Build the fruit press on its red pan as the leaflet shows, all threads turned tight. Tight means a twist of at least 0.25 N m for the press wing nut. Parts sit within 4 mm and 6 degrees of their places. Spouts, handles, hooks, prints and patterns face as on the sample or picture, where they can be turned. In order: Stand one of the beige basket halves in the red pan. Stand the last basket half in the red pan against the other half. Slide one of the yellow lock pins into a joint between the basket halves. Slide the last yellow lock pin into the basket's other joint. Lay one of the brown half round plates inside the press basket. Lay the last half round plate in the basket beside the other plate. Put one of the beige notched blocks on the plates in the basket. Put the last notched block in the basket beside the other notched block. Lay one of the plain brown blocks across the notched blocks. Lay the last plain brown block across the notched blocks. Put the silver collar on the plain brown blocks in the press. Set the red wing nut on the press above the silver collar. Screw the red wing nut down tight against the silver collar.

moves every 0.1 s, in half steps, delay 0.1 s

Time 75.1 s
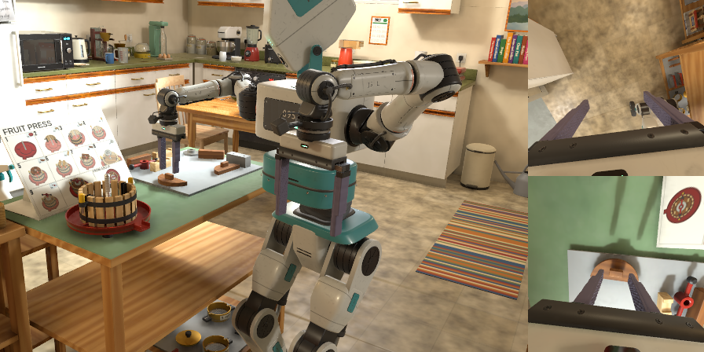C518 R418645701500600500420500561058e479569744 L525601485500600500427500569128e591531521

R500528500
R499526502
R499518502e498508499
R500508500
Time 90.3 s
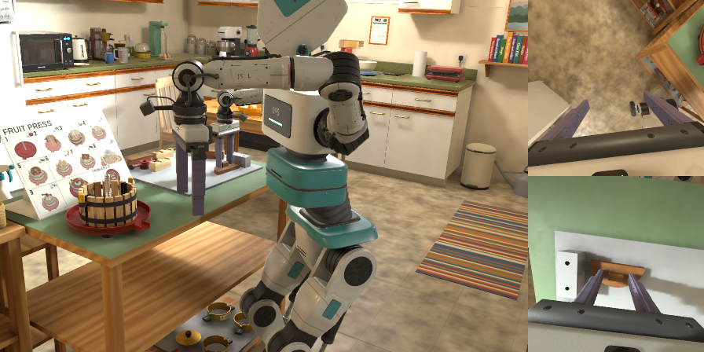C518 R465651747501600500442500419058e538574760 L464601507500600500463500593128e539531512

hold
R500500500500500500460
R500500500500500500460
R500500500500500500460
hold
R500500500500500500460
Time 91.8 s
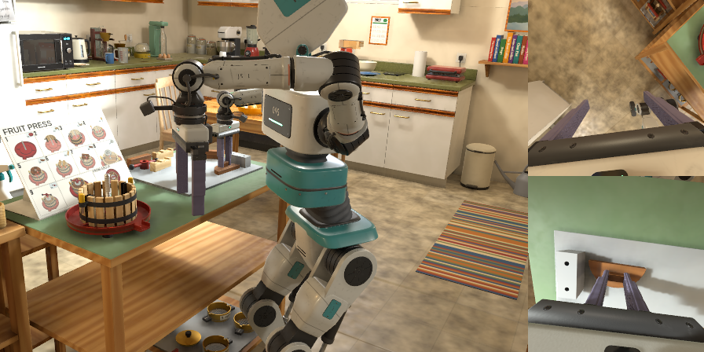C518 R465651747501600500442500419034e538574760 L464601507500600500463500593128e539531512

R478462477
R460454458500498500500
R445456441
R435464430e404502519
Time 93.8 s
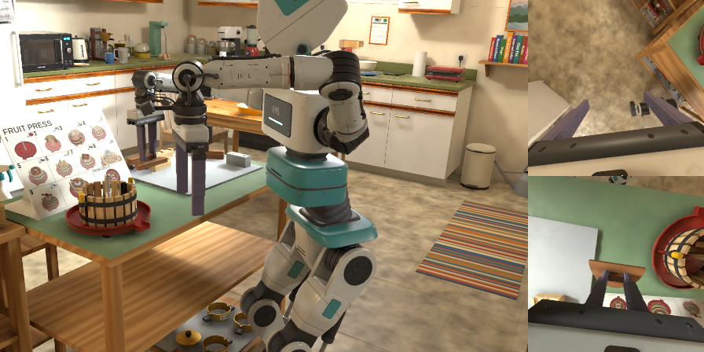C518 R404625669502600500446501416034e448570731 L464601507500600500463500593128e539530512

R448490410498498502500
R448492410
R449492407500498502500
R451494407
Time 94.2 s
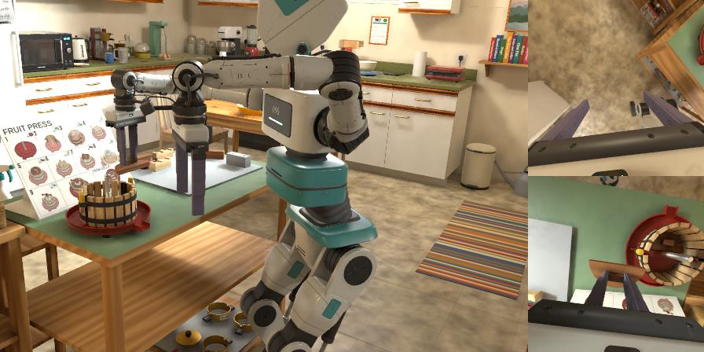C518 R393623648502600500447501415034e438568710 L464601507500600500463500593128e539530512

R451494407498498502500
R454496409498498502500
R460500422
R466504435500498502500
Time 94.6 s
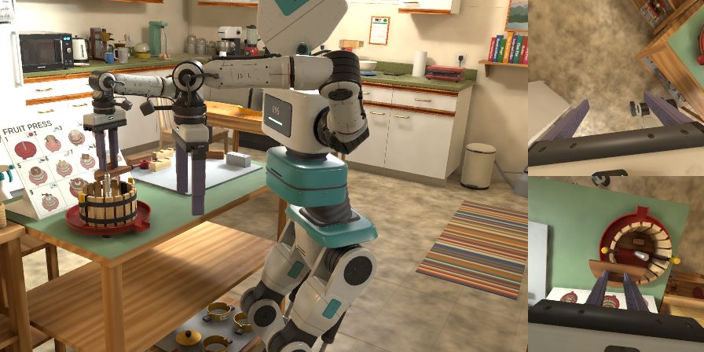C518 R383622628502600500448501415034e435566683 L464601507500600500463500593128e539530512

R473506448
R481510463
R488510480
R493506493
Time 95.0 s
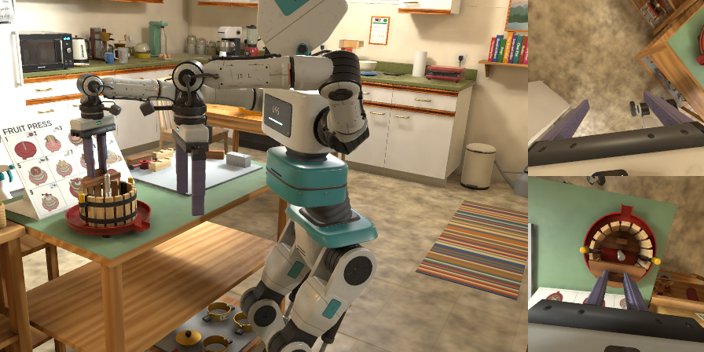C518 R378624618502600500449501414034e440565659 L464601507500600500463500593128e539530512

hold
hold
R500498500
hold
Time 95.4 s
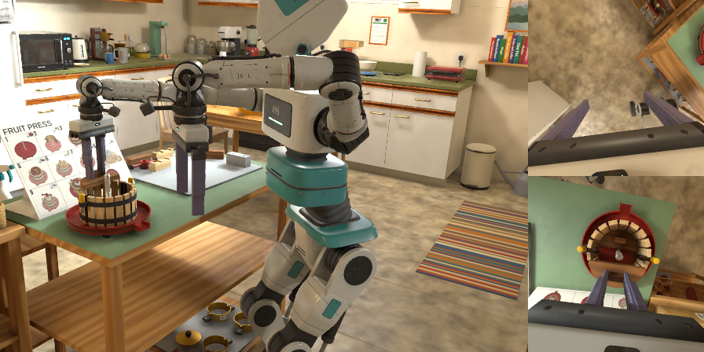C518 R378624617501600500449501414034e442565654 L464601507500600500463500593128e539530512

hold
hold
R507502495500498502500
R514506489
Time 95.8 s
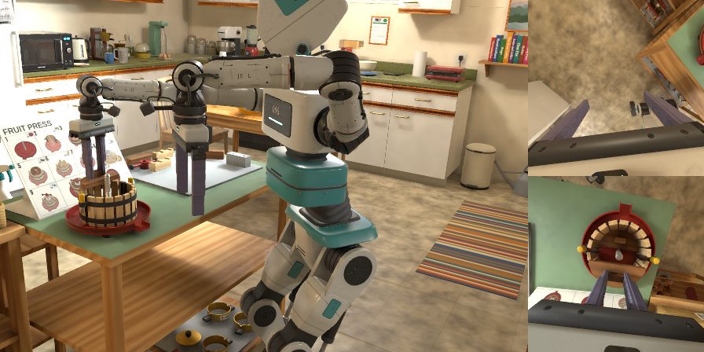C518 R378624617501600500449501414034e442565654 L464601507500600500463500593128e539530512

R513522496
R508538499
R502548500
R500550500
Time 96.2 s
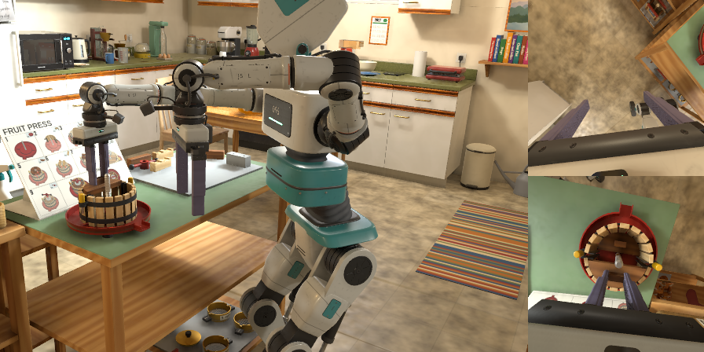C518 R380630616500600500449500414034e438568663 L464601507500600500463500593128e539530512

R498548500
R500548500
R500548500
R500546500
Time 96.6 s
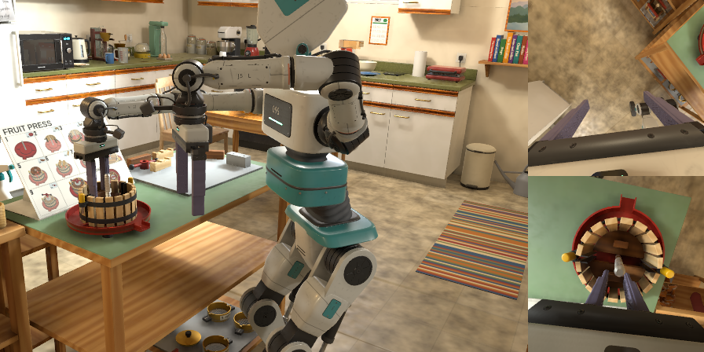C518 R380641616501600500449501414034e438574663 L464601507500600500463500593128e539530512

R498532500
R500520500
hold
R500502500
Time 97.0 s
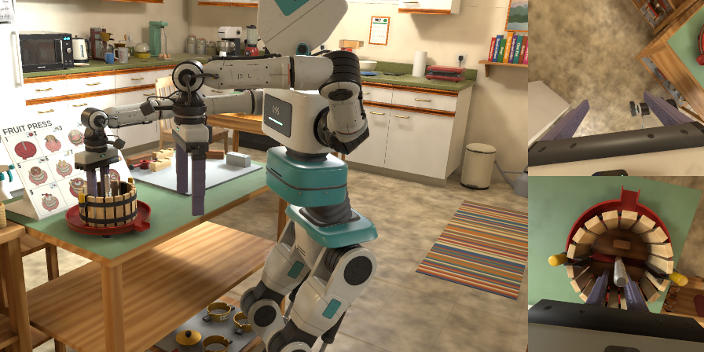C518 R380648616500600500449500414034e438577663 L464601507500600500463500593128e539530512

hold
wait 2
R500500500500502500511
hold
hold
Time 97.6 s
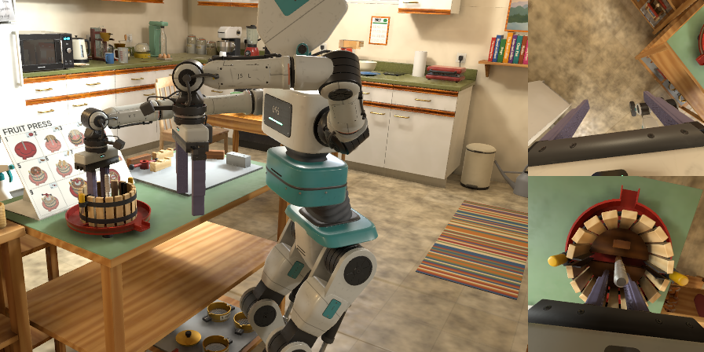C518 R380648616500600500449500414034e438578663 L464601507500600500463500593128e539530512

hold
hold
hold
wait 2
R500488500
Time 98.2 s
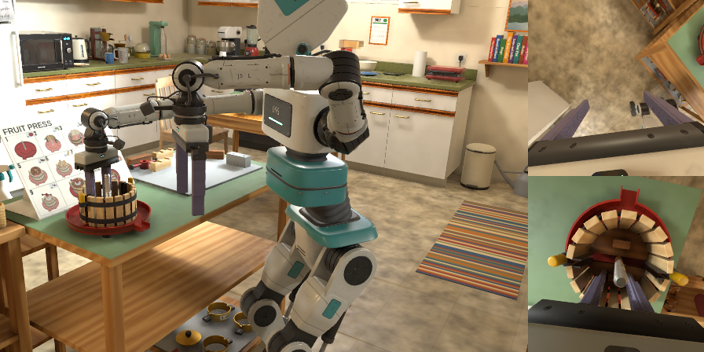C518 R380648616500600500449500414045e438578663 L464601507500600500463500593128e539530512

R500472500
R500446500
R500426502
R501418518500504500500
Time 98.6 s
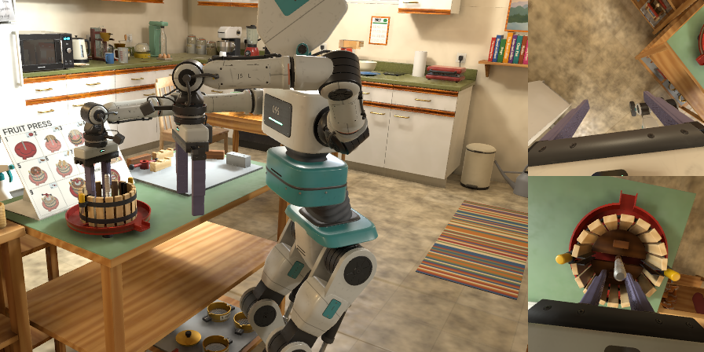C518 R380641616500600500449500414045e438574664 L464601507500600500463500593128e539530512

R503424540500510500500
R506442568500520500500
R509462588500526500500
R509478600500528498500
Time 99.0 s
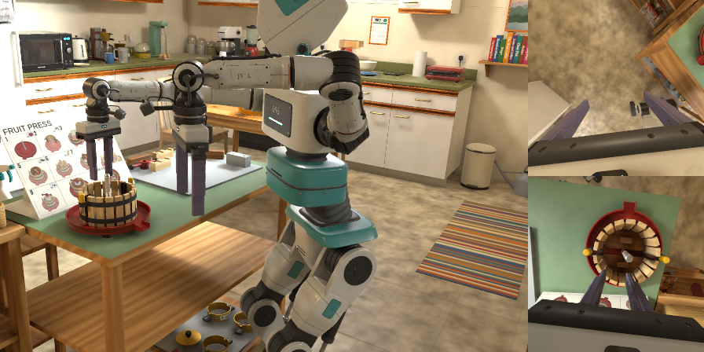C518 R381626624500600500442500419045e435567675 L464601507500600500463500593128e539530512

R508486602500530498500
R510494602500530498500
R510500602500528498500
R510504602502528500500
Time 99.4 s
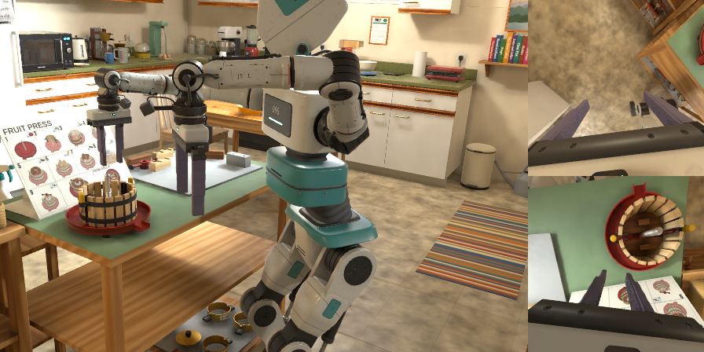C518 R382622647500600500425500434045e435567699 L464601507500600500463500593128e539530512

R510504602502530500500
R510506602500530498500
R508508602500530498500
R508510602500530500500
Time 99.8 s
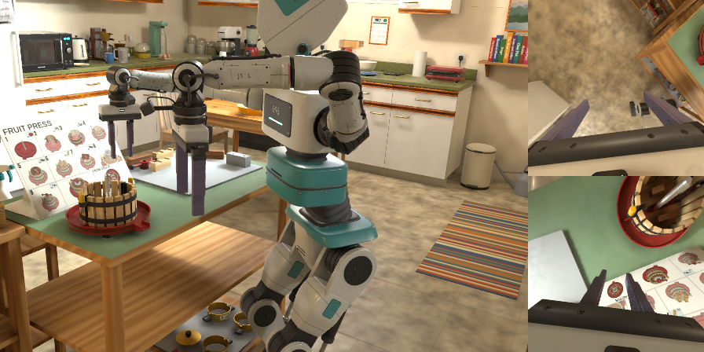C518 R384623669500600500412500452045e441568718 L464601507500600500463500593128e539530512

R510510602500528500500
R510512602502528500500
R507514600502530498500e537502550
R507516600500530498500e538498546
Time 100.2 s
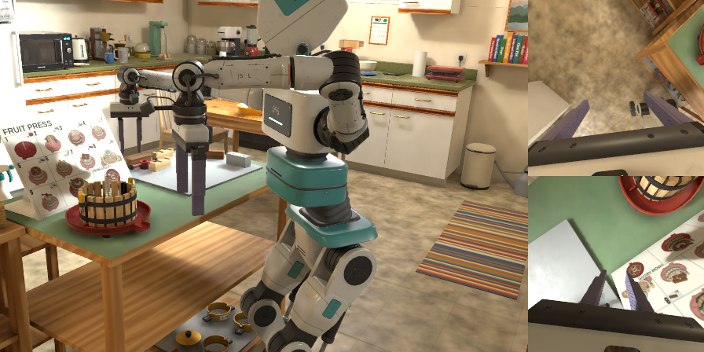C518 R386625692500600500404500473045e449570732 L464601507500600500463500593128e539530512

R510516602500528500500
R510516602502528500500
R507514600502530500500
R507518600500530500500
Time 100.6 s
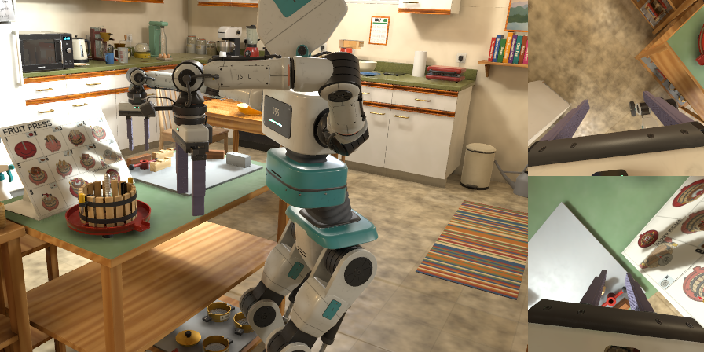C518 R388629714500600500400500495045e457571742 L464600507500600500463500593128e539531512

R509520600500528500500
R510520602502528500500
R507520600502528502500
R507522600500528502500
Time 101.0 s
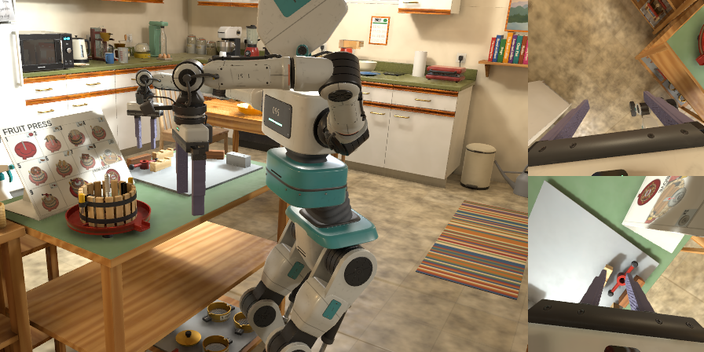C518 R390633736500600500402500517045e464573748 L464601507500600500463500593128e539531512

R509522600500530500500
R507524598502530500500
R507524596502528500500
R508524590502524500500
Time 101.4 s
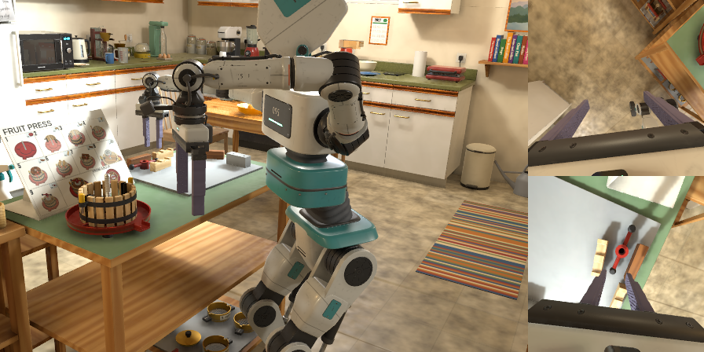C518 R392638759500600500408500539045e466574750 L464601507500600500463500593128e539531512

R505524578502522502500
R503522554502516502500
R502516532502510500500
R500508514
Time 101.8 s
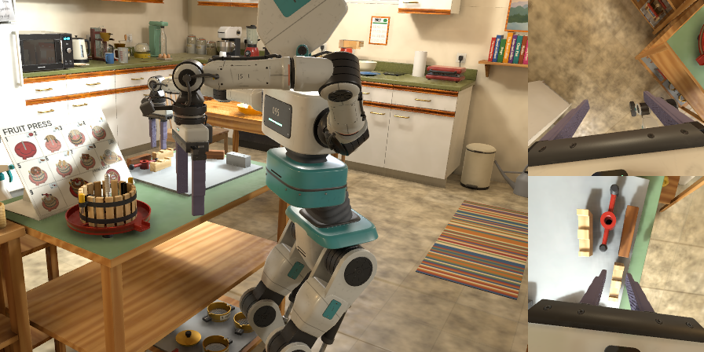C518 R394643775500600500416500554045e463575748 L464601507500600500463500593128e539531512

hold
hold
hold
hold
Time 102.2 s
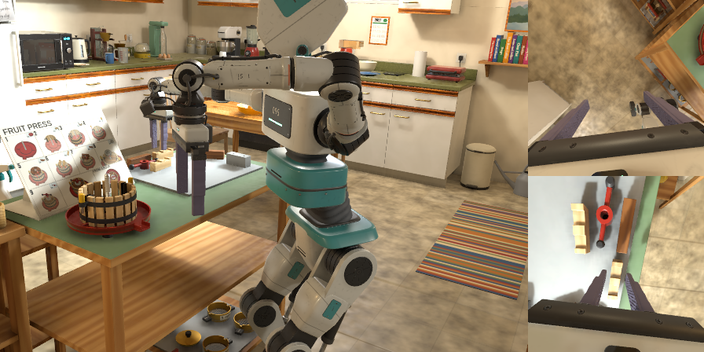C518 R394644777500600500417500555045e462575746 L464601507500600500463500593128e539531512

R498512500498500502500
R498524500498498502500
R500528500
R500524498
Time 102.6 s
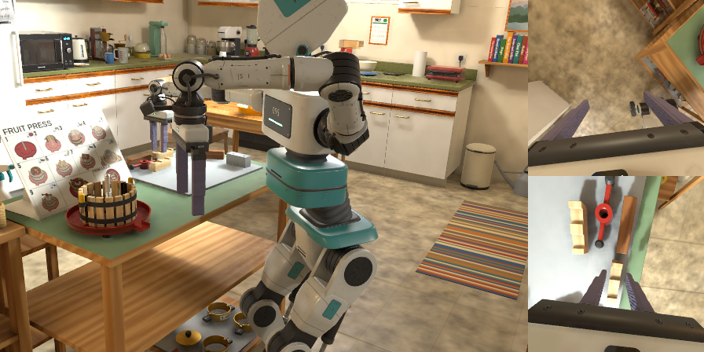C518 R393647777499600500416500555045e462576747 L464601507500600500463500593128e539531512

R500514498
R500504500
hold
R500498500500500500460
R500500500500500500460
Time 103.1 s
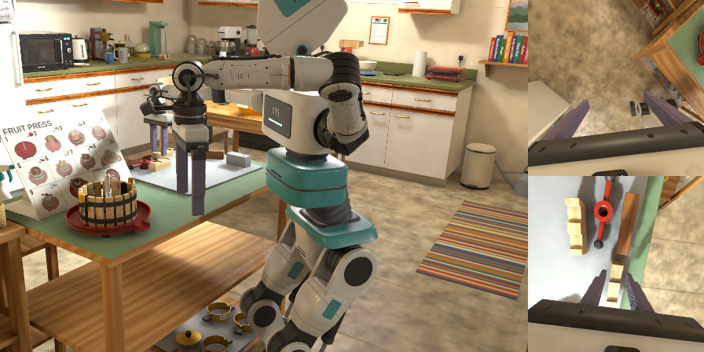C518 R393650777499600500416500554045e462577747 L464601507500600500463500593128e539531512

R500500500500500500460
hold
R500500500500500500471
hold
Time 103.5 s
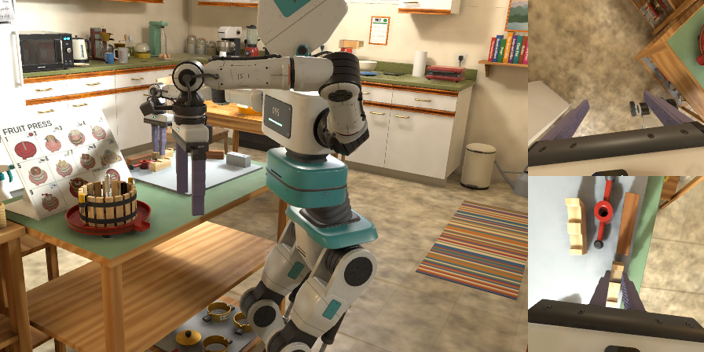C518 R393650777499600500416500554026e462577747 L464601507500600500463500593128e539531512

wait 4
R500486500
R500470500
R500454498
R498444490500504500500
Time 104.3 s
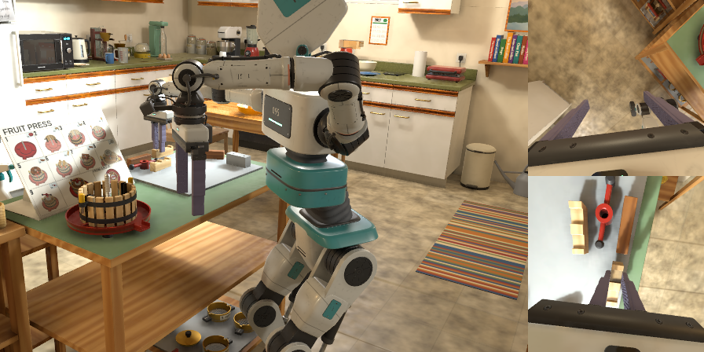C518 R393646777499600500416499554026e463576747 L464601507500600500463500593128e539531512

R499448462500512500500e516480511
R499456433500520500500e523484518
R499466411500524500500e521490515
R497472401500528498500
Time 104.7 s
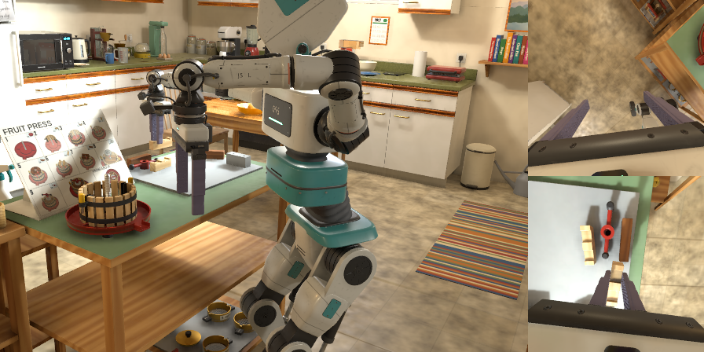C518 R393635767499600501423499563026e466572750 L464601507500600500463500593128e539530512

R496474395498530498500
R497478391498530500500
R498480393498530500500
R498482393500532498500
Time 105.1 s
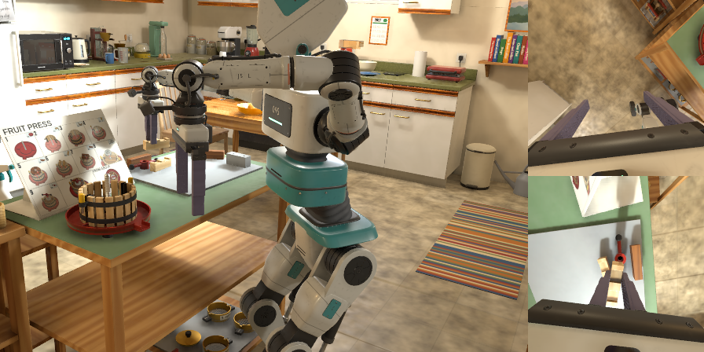C518 R392630743499600501438499579026e467572750 L464601507500600500463500593128e539531512

R496484393500532498500
R495484391498530500500
R496484393498530500500
R496486393500532500500
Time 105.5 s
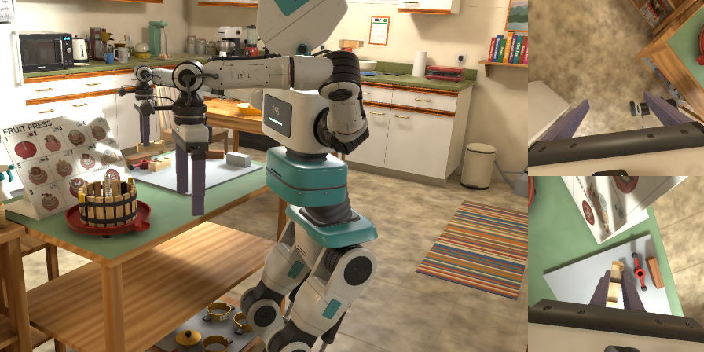C518 R391626720499600501458499591026e462571746 L464601507500600500463500593128e539531512

R495486391500532500500e463488462
R498488393500530500500
R496486393498530500500
R496488393498532500500
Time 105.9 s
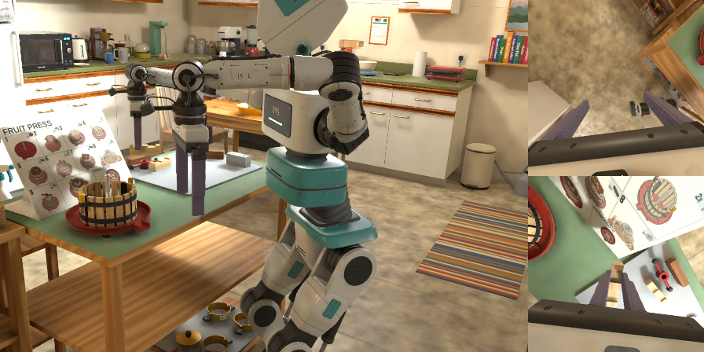C518 R391623696500600501481499598026e453569738 L464601507500600500463500593128e539531512

R496488393500532500500
R496490393500532500500
R495490391498530500500
R497492391498530502500
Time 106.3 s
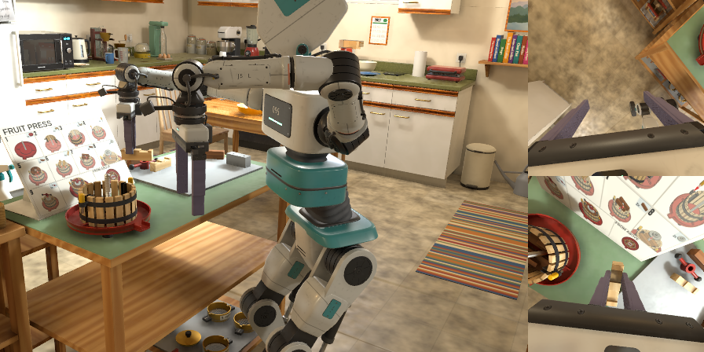C518 R390621672500600501505499600026e444568724 L464601507500600500463500593128e539531512

R498492393500532502500
R496492393500532500500e473482413
R495492391498530500500
R496494393498530502500
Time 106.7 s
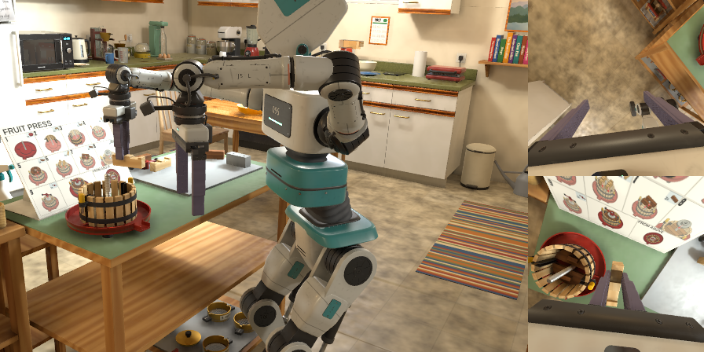C518 R389619648500600501528499596026e437565707 L464601507500600500463500593128e539531512

R497498399500530502500
R496500405500526500500
R498504427500520500500
R498512454500514502500
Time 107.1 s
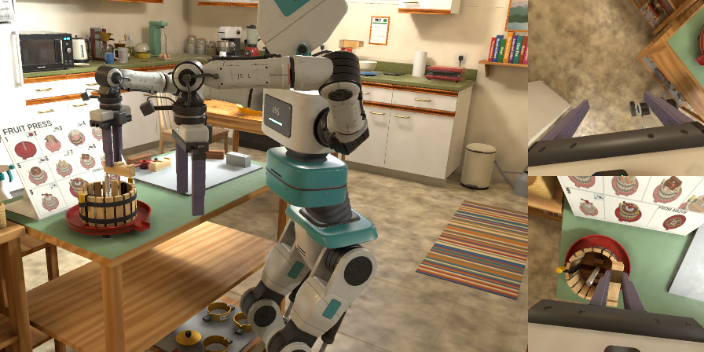C518 R388619627500600501547499588026e435563686 L464601507500600500463500593128e539531512

R499520480498506502500
R499524494
R500516500
hold
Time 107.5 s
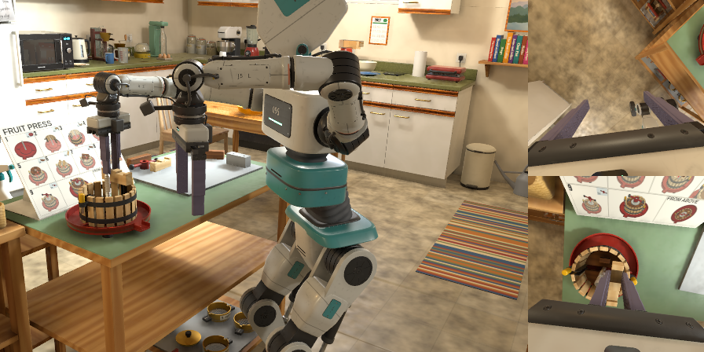C518 R388623623500600501551499586026e435565680 L464601507500600500463500593128e539531512

hold
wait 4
R497506494
R496514490500502498500
R497530492
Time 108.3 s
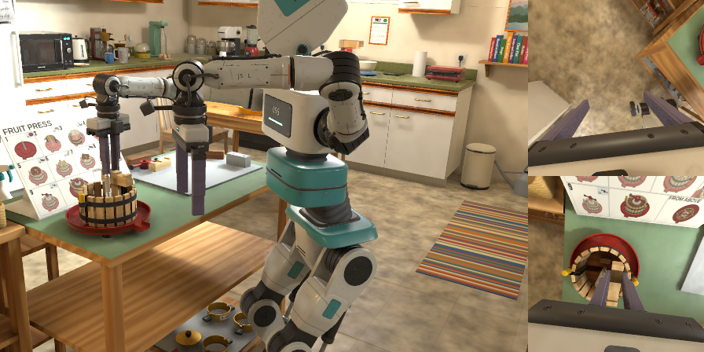C518 R388624622500600501551500586026e435566680 L464601507500600500463500593128e539531512

R499544496
R500550500
R500548500
R500548500
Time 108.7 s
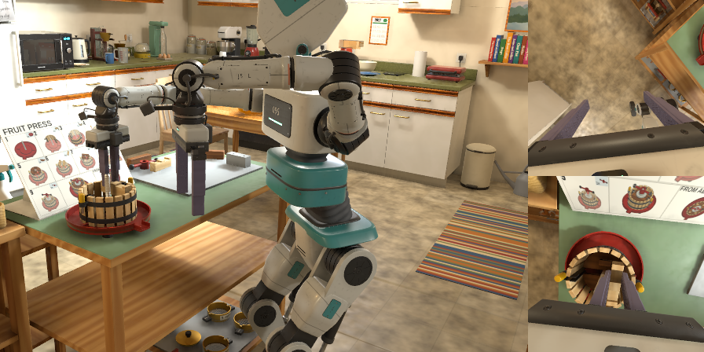C518 R387633621500600501552499585026e435570679 L464601507500600500463500593128e539531512

R500544500
R500532500
R500520500
R500510500
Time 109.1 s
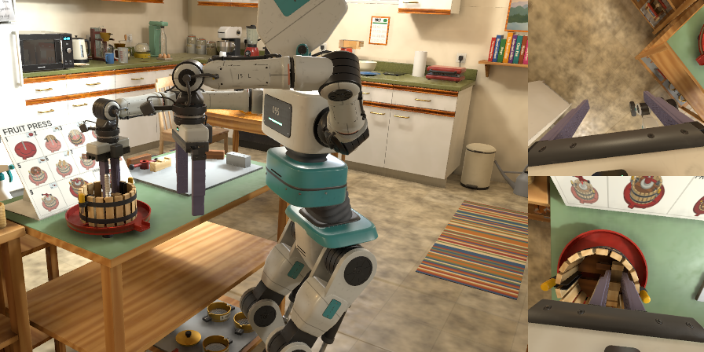C518 R387642621500600501552499585026e434574679 L464601507500600500463500593128e539531512

hold
hold
hold
hold
R500500500500500500510
R500500500500500500505
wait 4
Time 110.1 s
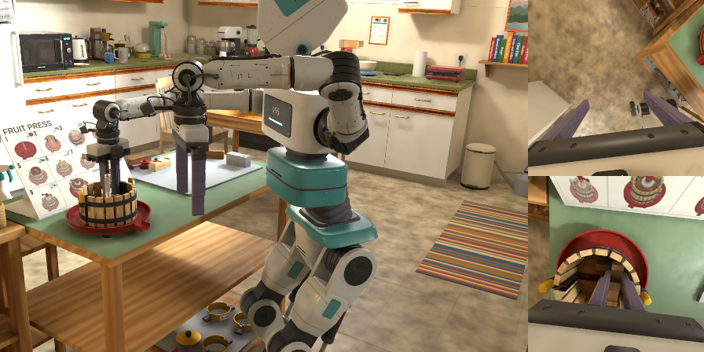C518 R387643621500600501552499585026e434575679 L464601507500600500463500593128e539531512

hold
hold
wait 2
R500488500
R500470500
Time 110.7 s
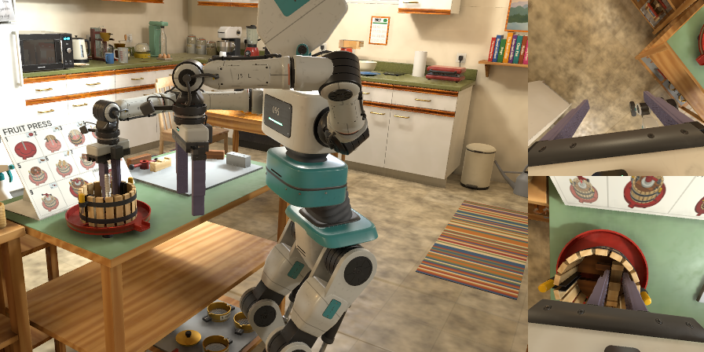C518 R387642621500600501552499585031e434575679 L464601507500600500463500593128e539531512

R500444500
R500426500
R500418500
R502420500
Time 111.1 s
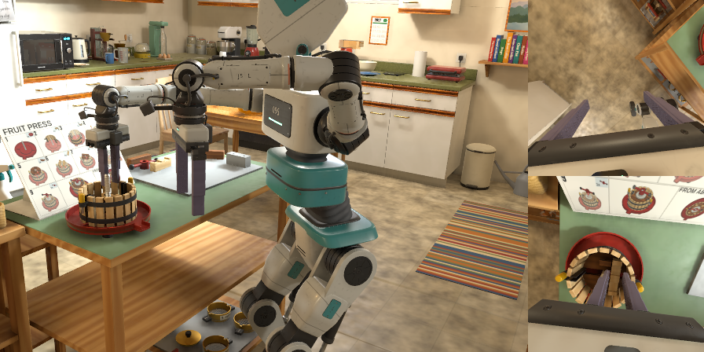C518 R387629621500600501552500585031e435569679 L464601507500600500463500593128e539531512

R501438508500502500500
R501462518500506500500
R504482544500516500500
R506494568500524500500
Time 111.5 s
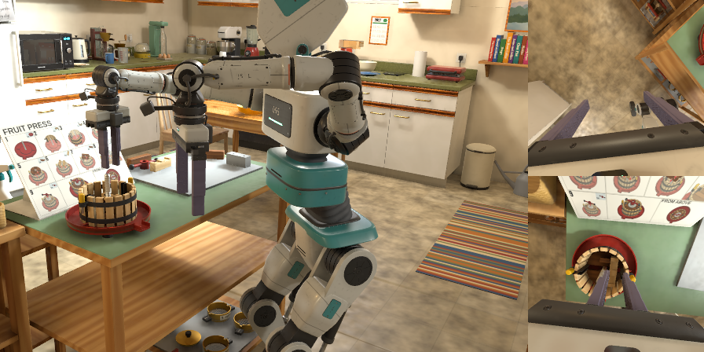C518 R388617624500600501555500584031e435563679 L464601507500600500463500593128e539531512

R507500588500530498500
R511506596500534498515
R511512600500536500500
R509512600500538500500
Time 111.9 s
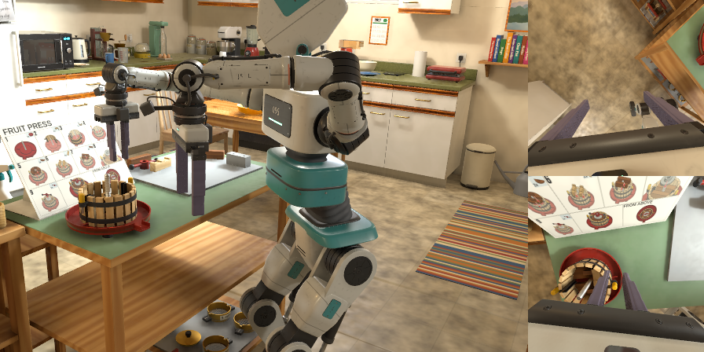C518 R389618643500600500573500568031e436564698 L464601507500600500463500593128e539531512

R509514600500538498500
R509516600502536498500
R510516602502534498500
R511516600500536498500
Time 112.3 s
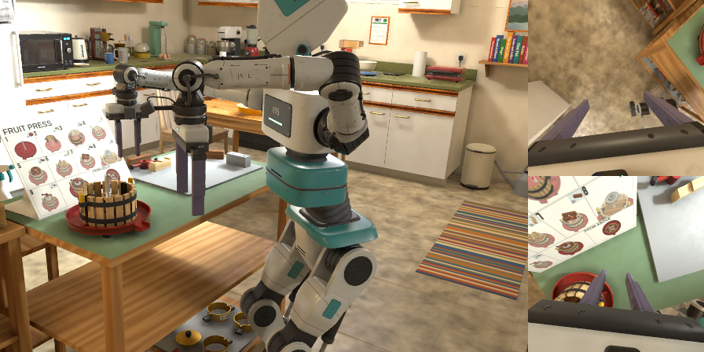C518 R391621666500600500589500545046e441567718 L464601507500600500463500593128e539531512

R511518600500536500500
R509520600502536500500
R509522600502536500500
R509522600500536500500
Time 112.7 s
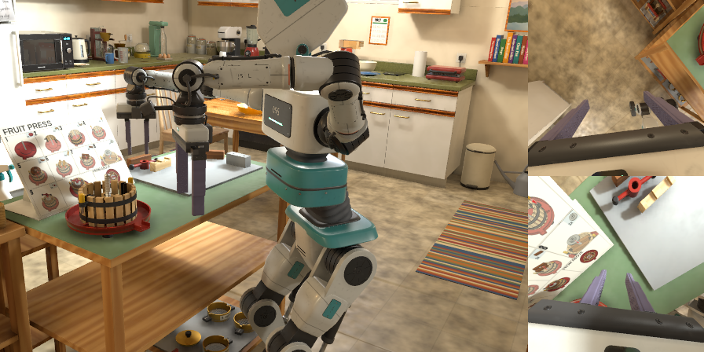C518 R394625688500600500598500518046e450570733 L464601507500600500463500593128e539531512

R509522600500536500500
R509524600500536498500
R509526598500536498500
R509528598502536500500
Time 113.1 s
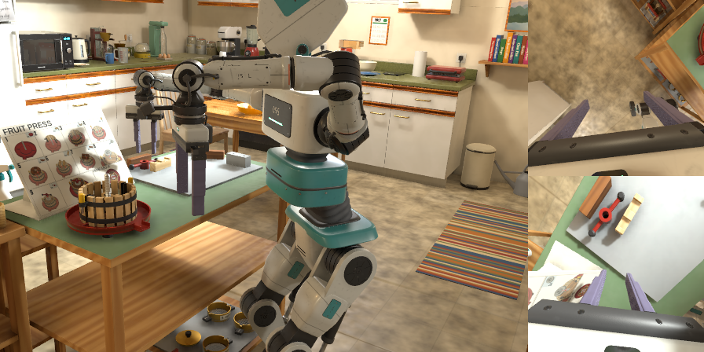C518 R396630710500600499600499491046e460572745 L464601507500600500463500593128e539531512

R509530598502534500500
R509532596500534500500
R509536588500532500500
R507538574500526502500
